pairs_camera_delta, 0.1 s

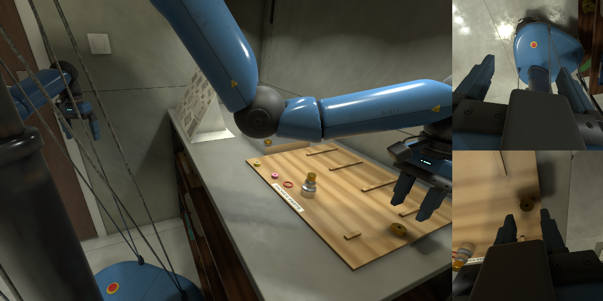R 369 111 441, -1 89 46, 38 43 -82, 38. L -531 -55 817, -1 89 45, 100 5 -7, 94. Base. Camera 377, 1 -89 -46

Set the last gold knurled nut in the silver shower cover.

R: position x=+0 y=+5 z=+2 rotation rx=+0.0 ry=+0.1 rz=+0.0 | L: position x=+0 y=+0 z=+0 | base forward=+0 left=+0 turn_left=+0.0
